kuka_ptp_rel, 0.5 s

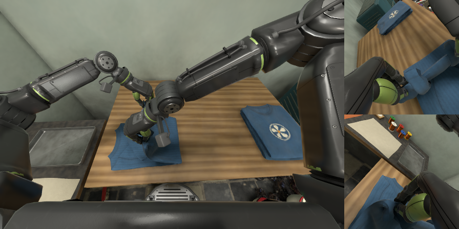R joints 118 9 -114 118 102 -23 8, 286 116 205, 0 2 -100, -8 100 2, 0, tips 13 35 124, 21 49 125, 4 52 127, -12 47 121, -28 49 109. L joints 82 46 -76 99 105 -71 -36, 457 125 205, -1 5 -100, -6 100 5, 1, tips 13 -38 125, 21 -54 127, 1 -53 126, -13 -48 122, -27 -49 109. Torso joints 434. Base. Head 0 52. Camera 99 2 596, 62 0 -79, 0 -100 0

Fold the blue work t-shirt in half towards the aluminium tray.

R: PTP_REL {A1 -10.21, A2 -10.06, A3 0.81, A4 -8.90, A5 -17.08, A6 -0.62, A7 14.02}
L: PTP_REL {A1 -5.15, A2 6.82, A3 -0.98, A4 -0.32, A5 -0.54, A6 0.85, A7 -9.17}
L: GRIP(0.0)
